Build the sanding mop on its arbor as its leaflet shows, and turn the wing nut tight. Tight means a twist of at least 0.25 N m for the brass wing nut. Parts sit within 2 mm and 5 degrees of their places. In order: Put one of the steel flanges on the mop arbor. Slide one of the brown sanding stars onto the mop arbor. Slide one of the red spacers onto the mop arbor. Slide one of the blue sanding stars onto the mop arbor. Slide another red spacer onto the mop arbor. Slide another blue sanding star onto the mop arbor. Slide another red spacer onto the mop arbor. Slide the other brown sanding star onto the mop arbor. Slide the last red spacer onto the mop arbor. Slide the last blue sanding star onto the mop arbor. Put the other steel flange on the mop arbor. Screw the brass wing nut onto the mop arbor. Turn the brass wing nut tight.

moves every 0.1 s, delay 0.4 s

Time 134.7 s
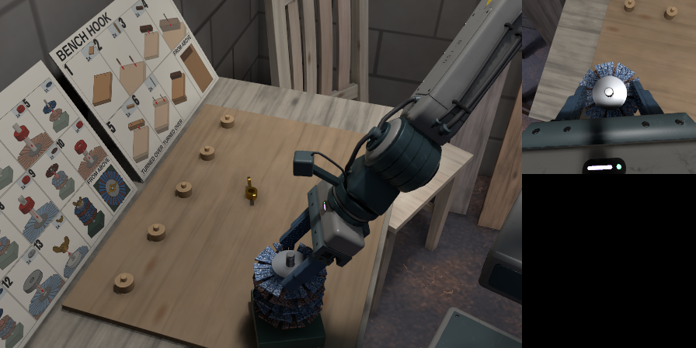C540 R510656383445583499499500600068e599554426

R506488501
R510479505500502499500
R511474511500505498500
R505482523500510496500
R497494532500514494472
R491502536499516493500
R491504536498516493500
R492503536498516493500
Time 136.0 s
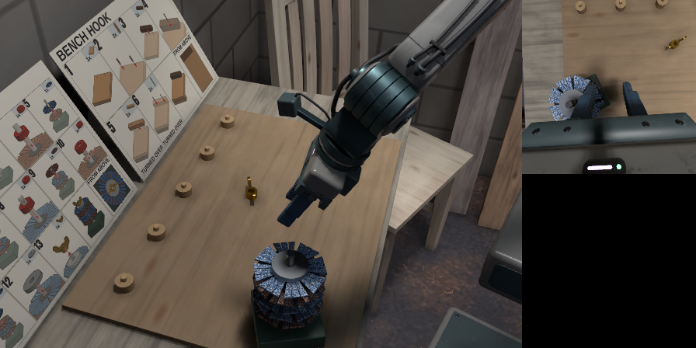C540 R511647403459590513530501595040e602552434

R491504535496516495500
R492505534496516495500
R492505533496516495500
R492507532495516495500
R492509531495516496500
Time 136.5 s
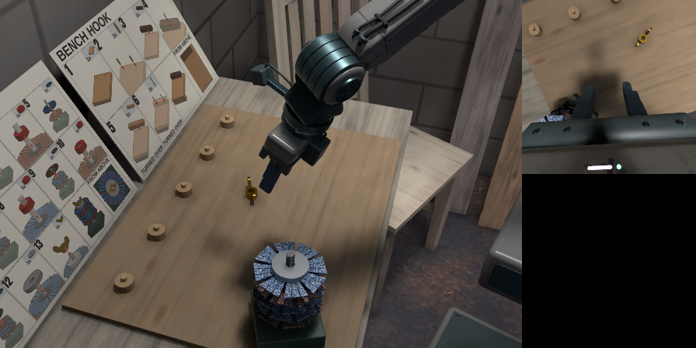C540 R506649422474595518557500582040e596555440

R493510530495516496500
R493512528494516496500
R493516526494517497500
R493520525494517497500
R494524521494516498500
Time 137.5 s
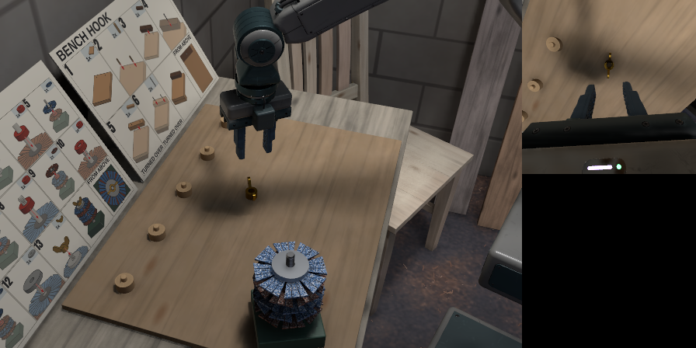C540 R498662453498600506594500535040e581569455

R500502500
hold
hold
R500503500
R500508500
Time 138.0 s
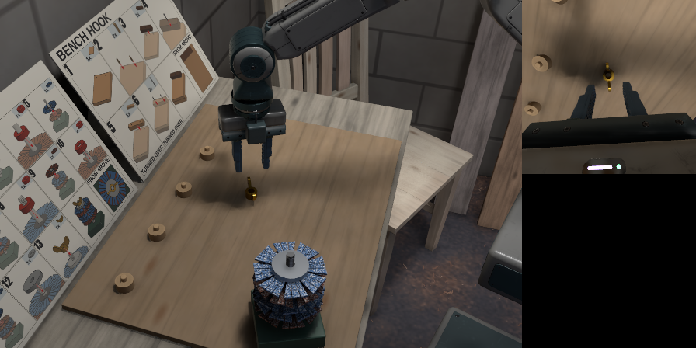C540 R497673455500600500598500521040e577575458

R500515499
R500519499
R500520499
R500519500
R501519500
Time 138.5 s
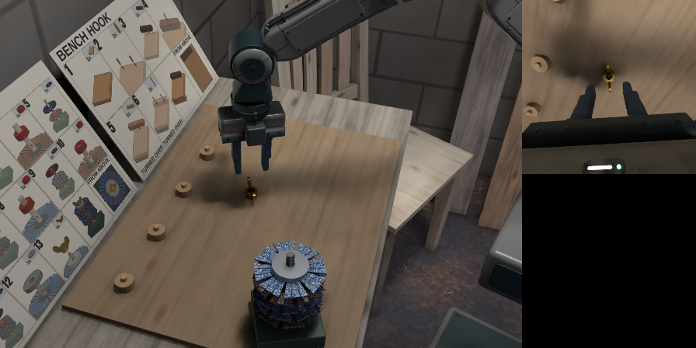C540 R497674455500600500598500521040e576576458

R500517500
R500513499
R500510499
hold
R500501501
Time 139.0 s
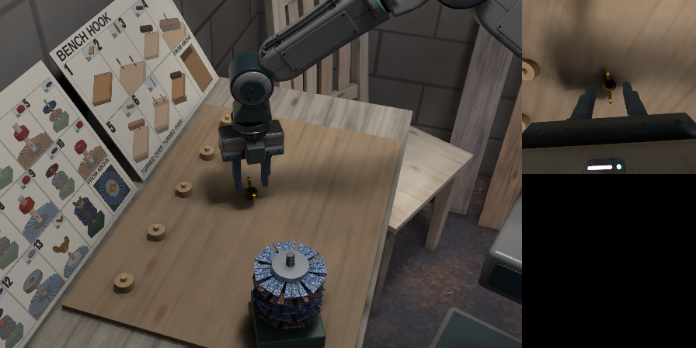C540 R497684455500600500598500521040e573580459

R500499501500500501460
hold
R500500500
hold
hold
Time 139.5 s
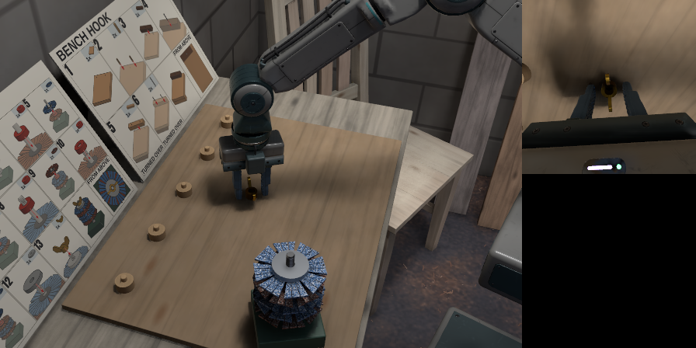C540 R497689455500600500598500521040e571582459

hold
R500494499
R501486497
R503476489500496500500
R505470479500492500500
R507464470500489500500
R508462466500488499500
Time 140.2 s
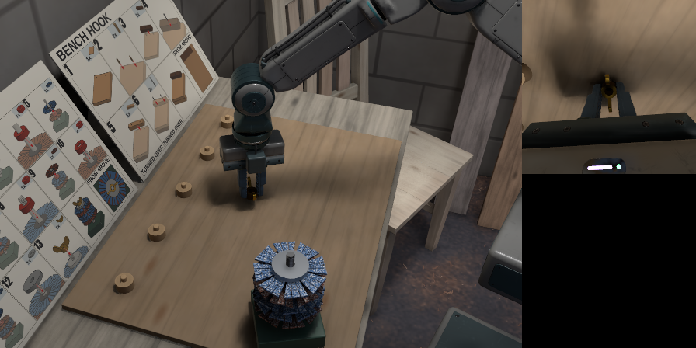C540 R497688455500600500598500521021e572582459

R508460464500487499500
R508461463500487500500
R509463461500487500500e514483482
R510466459500487499500
R510470456500486499500
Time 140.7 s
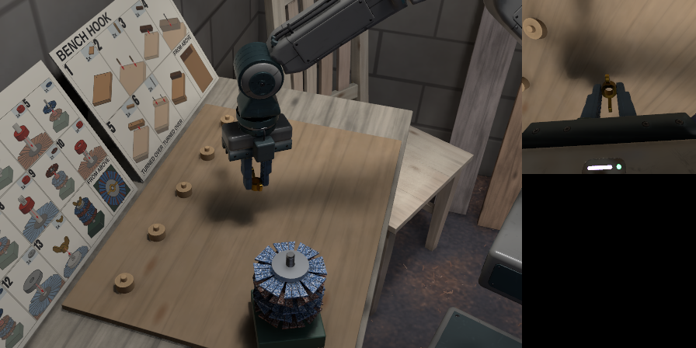C540 R500672443499600500594501535021e578572454

R510473454500486500500
R511478452500486500500
R511483450500487500500
R511489449500487500500
R511492448500487500500
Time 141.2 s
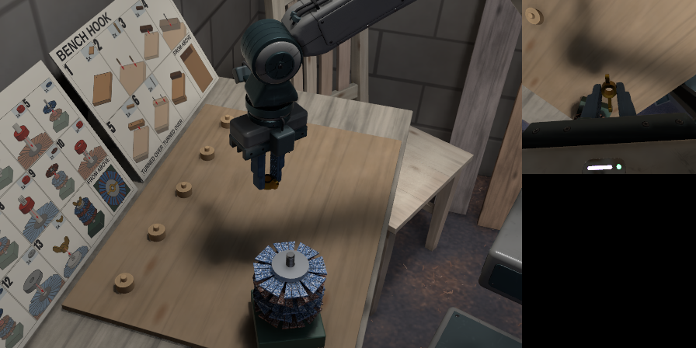C540 R505653422500600500582500557021e585564446

R511496452500489500500
R509500458499491500500
R506503471499495500500
R504504482500498500500
R502503492500499500500
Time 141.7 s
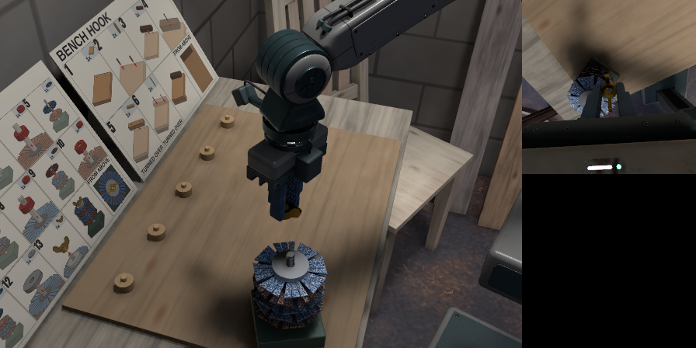C540 R511645395500600501565500576021e586563436

hold
hold
hold
R498502502
R496504504
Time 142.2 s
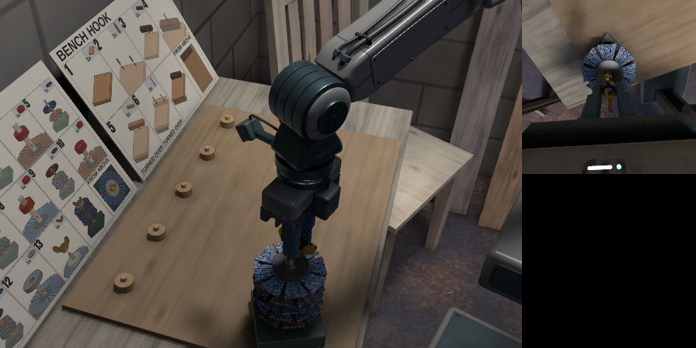C540 R514646381500600500558500581021e585565430

R496506504
R497506502
R499507501
R500507501
R500506501
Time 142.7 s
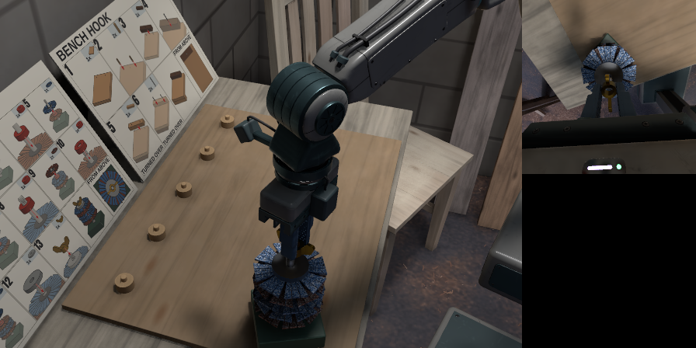C540 R513647382500600500558500581021e584565430

R500506500
R500506500
R501506500
hold
R501502500
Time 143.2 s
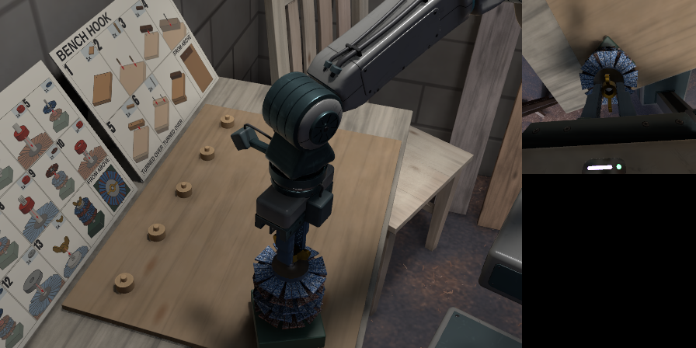C540 R512650383500600500558500581021e583566430

hold
hold
R501502500500522500500
R501502500499544500500
R501502500499554500500
R501502500499555500500
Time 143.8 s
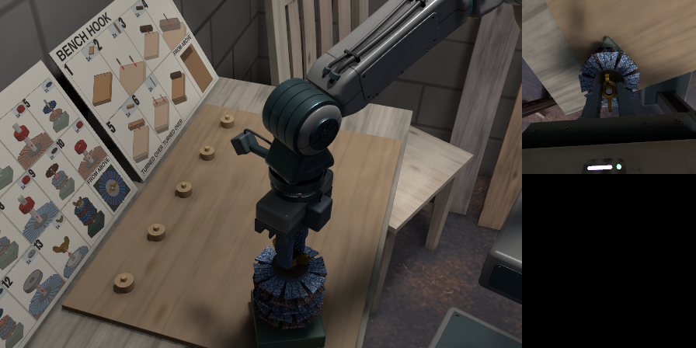C540 R512652383499600500558500581021e582567430

R501501500499555500500
R501501500499554500500
R501501500499554500500
R501501500500555500500
R501501500500555500500
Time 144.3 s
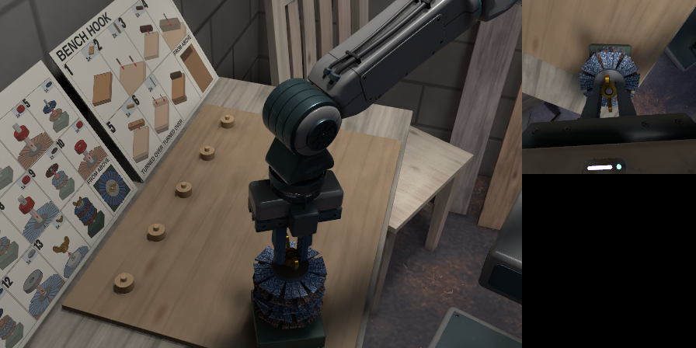C540 R512652383499600500599501514021e584565426

R501501500499554500500
R501501501499554500500e506499485
R501500501499554500500
R501500501500555500500
R500500501499555500500
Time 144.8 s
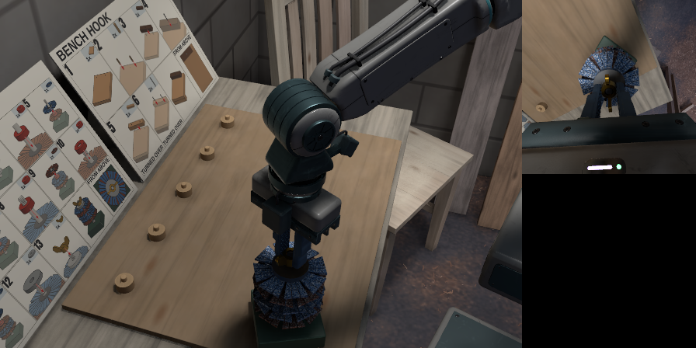C540 R512652382499600500566501424021e587564420

R500500501499554500500
R500500501499554500500
R501500501500554501500
R501500501500554501500
R501500501499554500500
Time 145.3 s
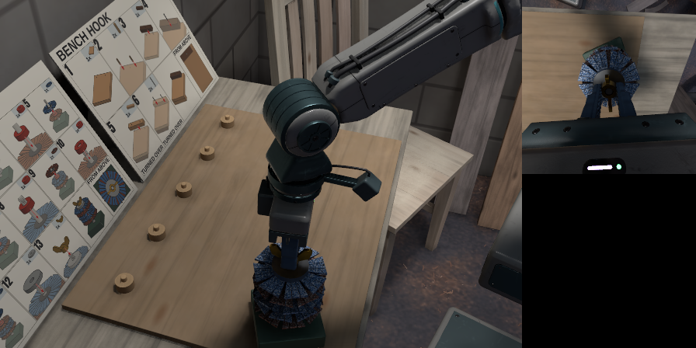C540 R512652382500600500472500404021e590564413

R501499501499554500500
R501499501499554501500
R501499501500554501500
R501499501500554500500
R501499501500550500500
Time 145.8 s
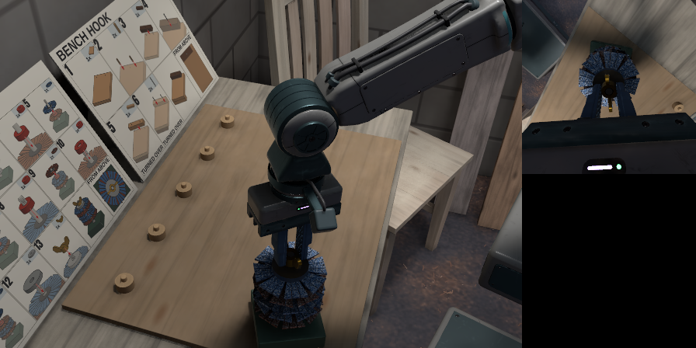C540 R512653382500600500404500471021e592565407

R501499501500532500500
R501499501500512500500
hold
hold
R501499501500500500540
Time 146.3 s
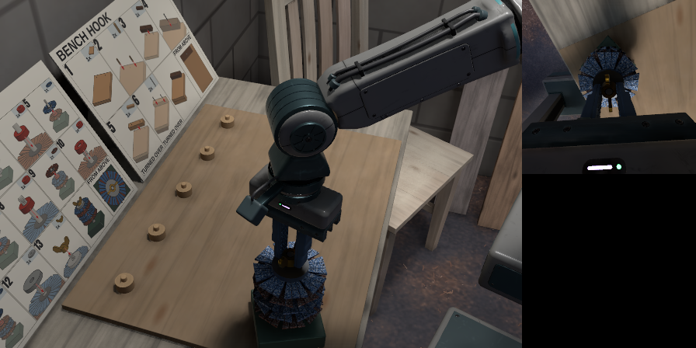C540 R512653382500600500420500560021e594566400

R501499501500500500540
R501499501500499500536
R500500500
hold
hold
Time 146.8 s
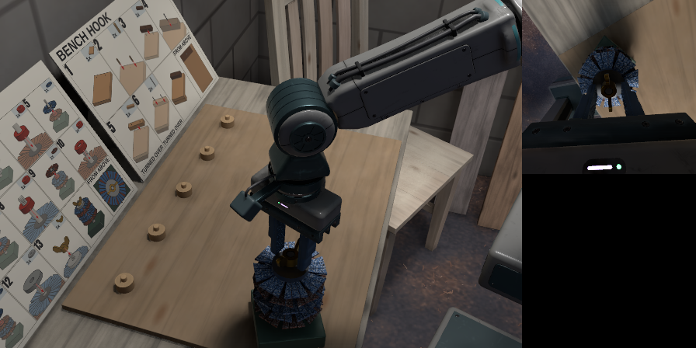C540 R512652383500600500423500564051e594567400

R500500500500488500500
R500500500500466500500e499499505
R500500501500449500500
R500500500501443500500
R500499500501443500500
R500499500500444500500
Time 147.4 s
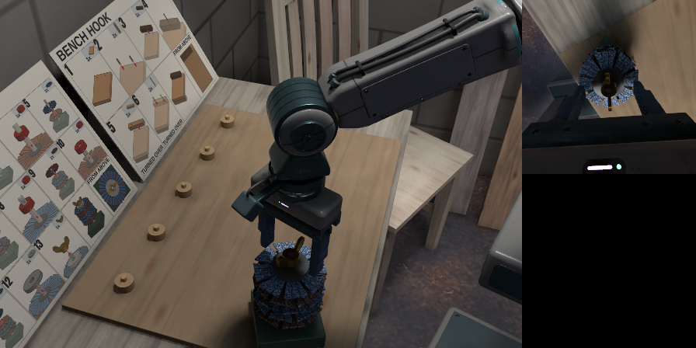C540 R512652383500600500419500559072e594566400

R500500500500444500500
R500500500501443499500
R500500500501443499500
R500500500501443500500
R501500501500443500500
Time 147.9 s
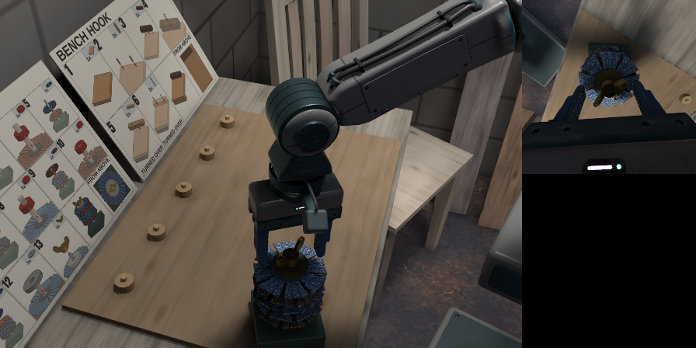C540 R512652383499600500407499464072e593565406

R501500500500444499500
R500500500501444499500
R500500500501443500500
R500500500500443500500
R500500500500444500500
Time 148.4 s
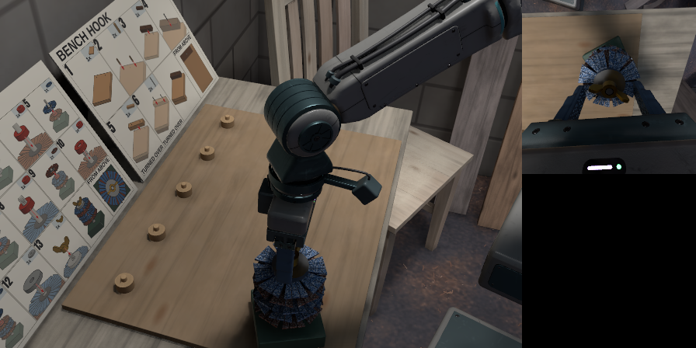C540 R512652383499600500485500401072e590564414

R500500500501444500500
R501500500501443500500e496501509
R501500500501443499500
R500500500501443499500
R499500500500444500500
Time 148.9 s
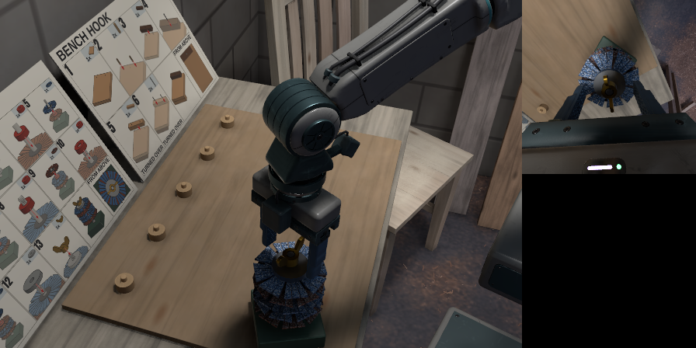C540 R512653383499600500578500437072e587564421

R500500500500444500500
R501500500501443500500
R500500500501443500500
R500500500501443499500
R500500501501444499500
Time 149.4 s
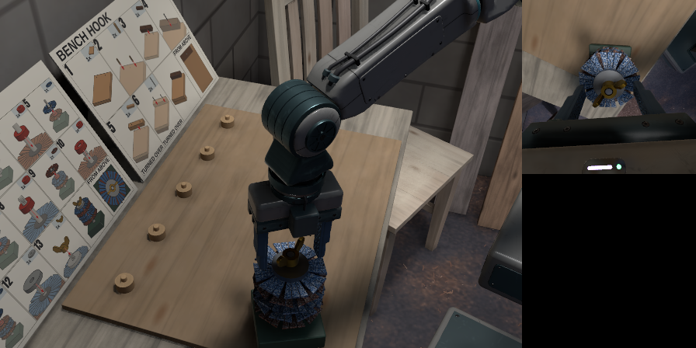C540 R512652383500600500593500536072e584566427

R500500500500444500500
R501501500500443500500
R500500500500451499500
R500500500500466499500
R500501500500476500500e494507510
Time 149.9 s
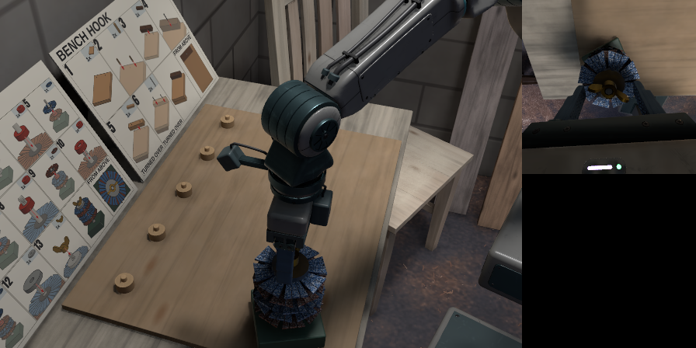C540 R512652383500600501515499599072e580568433

R502501499501479500500e484519523
R501502499501479499500e473537536
R499501500500481500500e468550539
R498499501499489500500e479538525
hold
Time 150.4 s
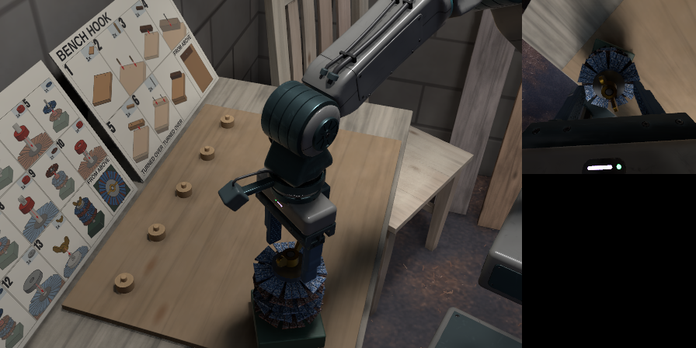C540 R512653383500600500442500581072e577572439

hold
R501500500500500500460
R500500501500500500460
R500500500500500500460
R500500499500500500468
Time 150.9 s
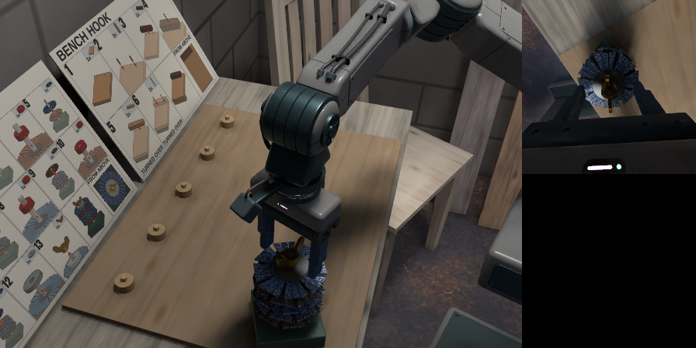C540 R512652383500600500423500564072e566589453

R501500499
hold
hold
hold
R501500499500523500500
R501500500500547500500e505490495
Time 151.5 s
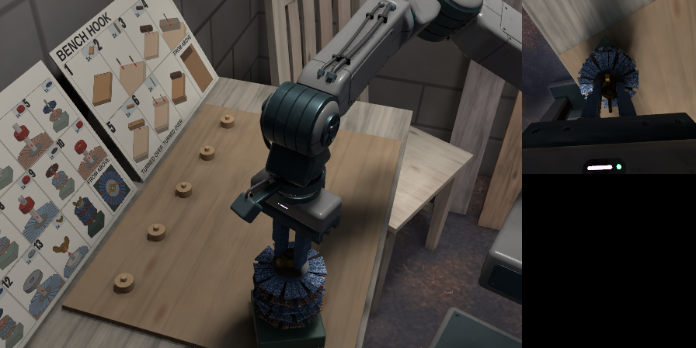C540 R512652383500600500423500564021e566588453

R501501500500557501500
R501500500499557501500
R501500500499556501500
R501500499500556500500e506489491
R501500500500557500500
R501500500499557500500
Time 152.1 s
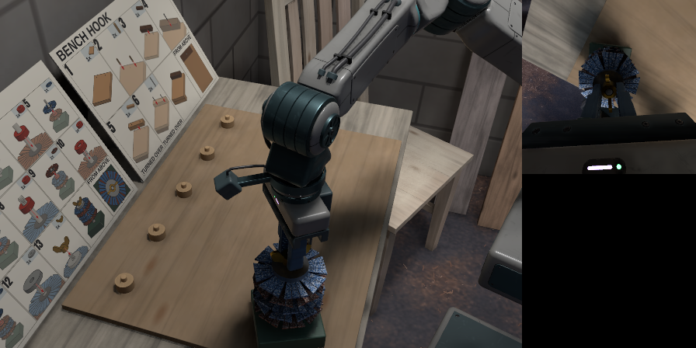C540 R512652383500600500477500597021e568585451

R501500500499557500500
R501500500499557500500
R501500500499557501500e508490490
R501500500500557501500
R501500500500557500500
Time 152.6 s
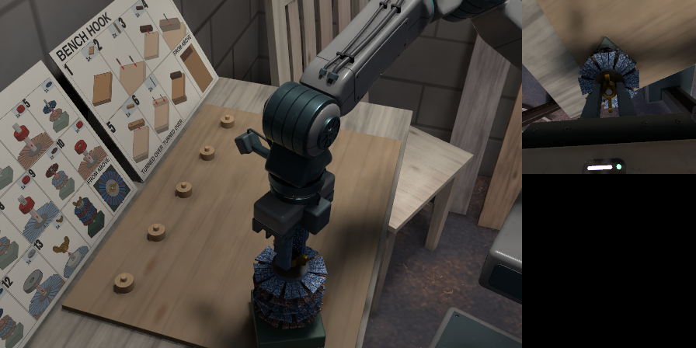C540 R512653383500600500572500569021e572578446

R501500500499557500500
R501500500499556501500
R501500500499556501500
R501500500500557500500
R501499500500557500500e506495489
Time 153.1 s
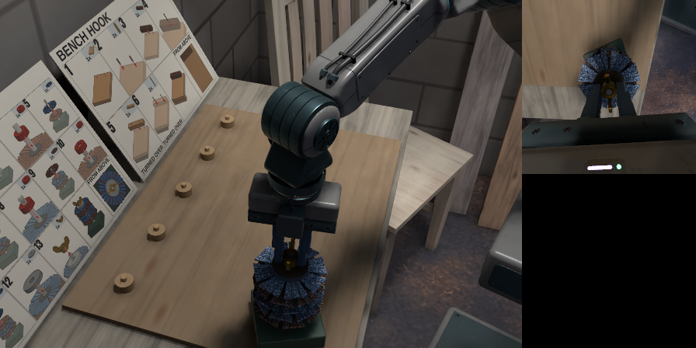C540 R512653383500600500596500471021e576572440

R501499500499557500500
R501499500499557500500
R501499500499557501500
R501499500499557501500
R501499500499557500500
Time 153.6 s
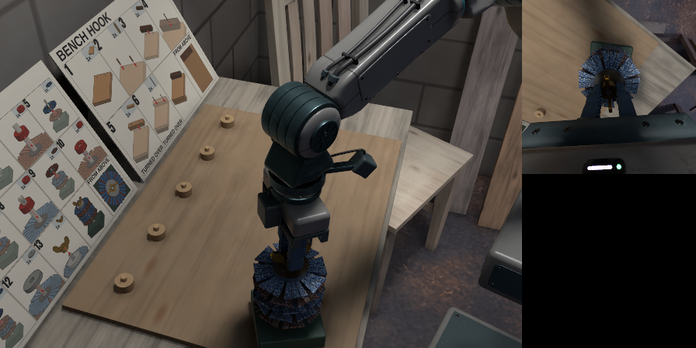C540 R512653383500600500524500403021e580568433

R501499500499556500500
R501499501499556500500
R501499501499557500500
R501499501500557501500
R501499501500557501500
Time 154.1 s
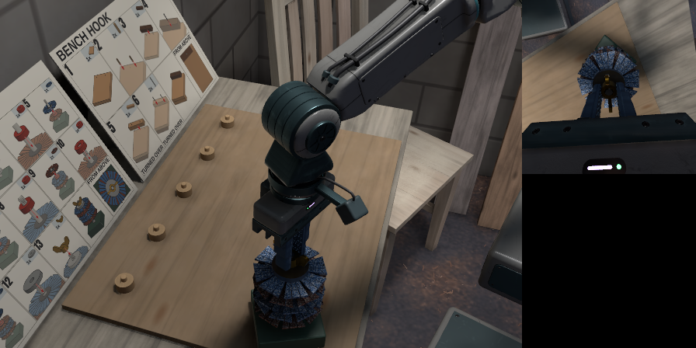C540 R512653383500600500427500431021e584566426

R501499501500557501500e505498490
R500499501499553501500
R500499501500533500500
R500499501500513500500
hold
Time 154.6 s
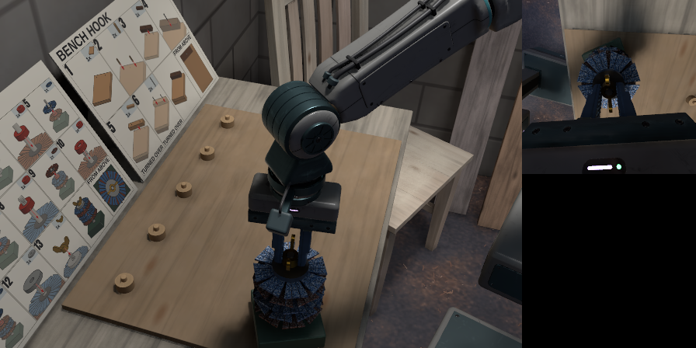C540 R512653383500600500404500528021e587565419

hold
R500499501500499500540
R500499501500499500540
R501499500500500500540
R501499500500500500515
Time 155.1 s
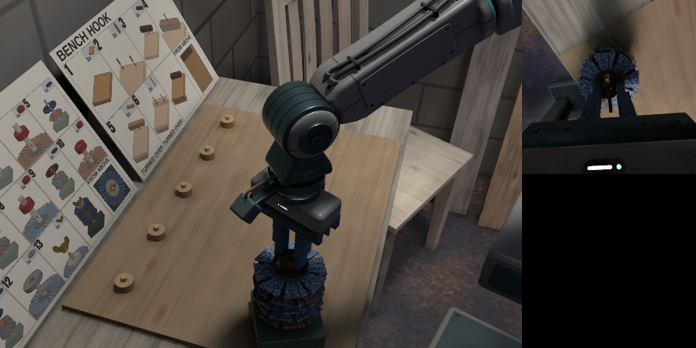C540 R512653382500600500423500564021e588564417

hold
hold
R500500500500496500500
R500500500500477500500
R500500500501456500500
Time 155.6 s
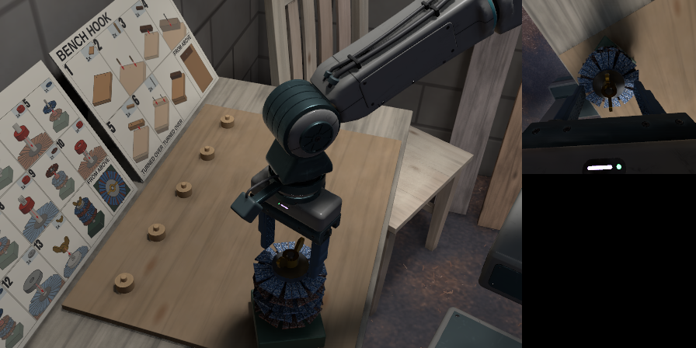C540 R512653383500600500423500564072e588564417

R500500500501446500500
R500500500500444500500
R500501500500443499500
R500500500501443499500
R500500500501443500500
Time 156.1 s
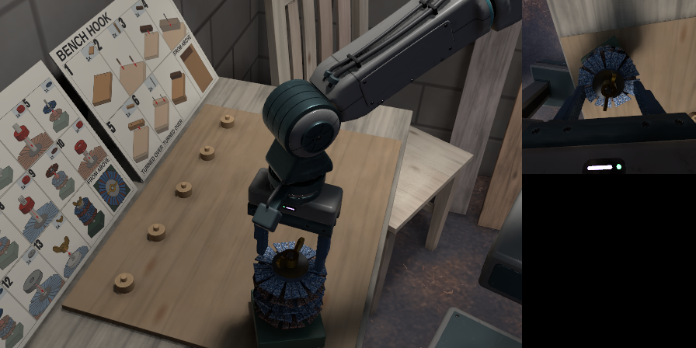C540 R512653383500600500403499525072e588564419

R501500500500443500500
R501500500500443500500e492504516
R500500500501444499500
R500500500501444500500
R500500500501443500500
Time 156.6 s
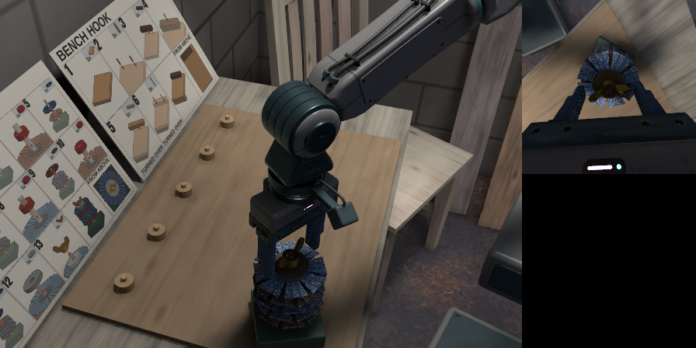C540 R512653383499600500430500429072e585565425

R501500500501443499500
R500500500501444499500
R500501500500444499500
R500500500500443500500e491509515
R500500500501443500500
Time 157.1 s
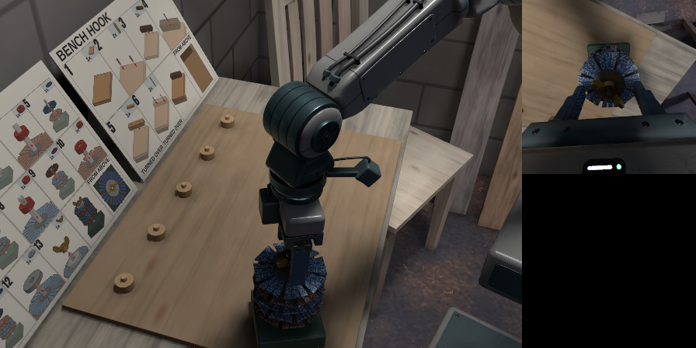C540 R512653383499600500527501404072e581568432

R500500500501443500500
R500500500501443499500
R500500501500444499500
R500500500500444500500e491511514
R501500500500443500500
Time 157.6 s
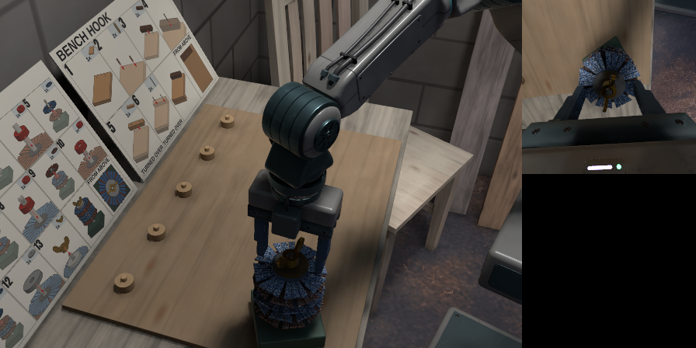C540 R512653383499600500597501475072e577572439

R501501500501443500500
R500501500501444500500
R500500500501444500500
R500500500501443499500e491515510
R500500500501443499500
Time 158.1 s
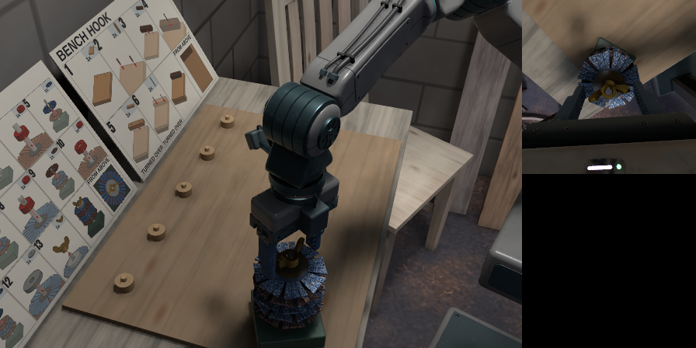C540 R512653383500600500570500571072e573577446

R500500500500443500500
R500500500500443500500
R501500500501447500500e493515507
R500500500501467499500
R500500500500488499500
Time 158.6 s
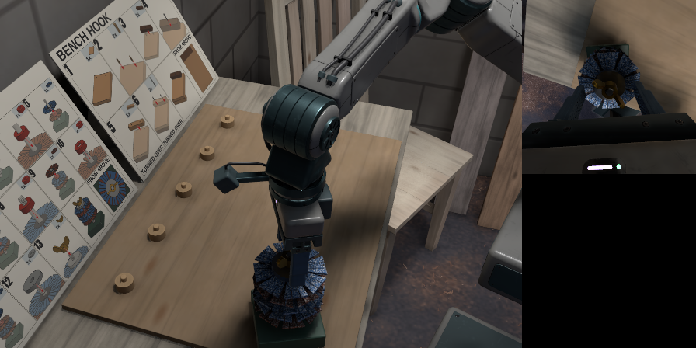C540 R512653383500600500474499596072e568584450

hold
R500500500500500500460
R500500500500500500460
R500500500500501500460
R501500500500501500464
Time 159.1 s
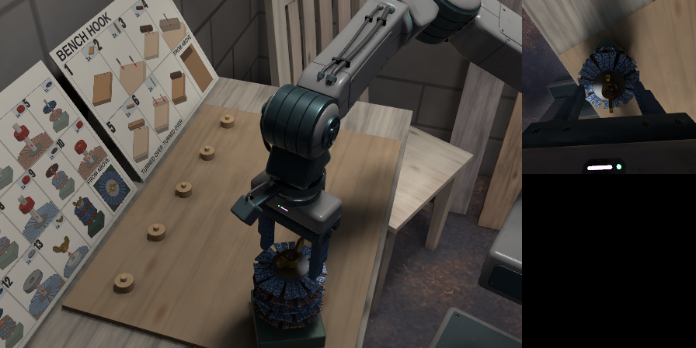C540 R512653383500600500423500563072e566589453

hold
hold
hold
hold
R501499500499523500500
